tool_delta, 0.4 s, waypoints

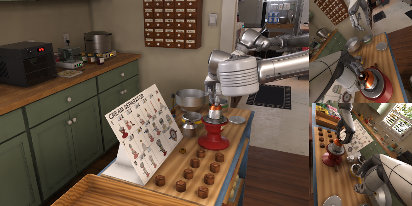R 386 412 1413, 0 100 0, -97 0 -26, 30, tips 15 28 134, 26 74 135, 7 74 136, -11 43 71. L 264 455 1190, 4 100 -8, 8 -8 -99, 26, tips 15 -30 134, 26 -73 135, 7 -72 135, -11 -47 60. Base. Camera 679, -1 35 93, 100 2 0

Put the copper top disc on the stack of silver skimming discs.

R499500501500500500501t500500500i500500500m500501499r500500499 L501499502503498499486t499475492i497514496m499511496r500500500 B500500500
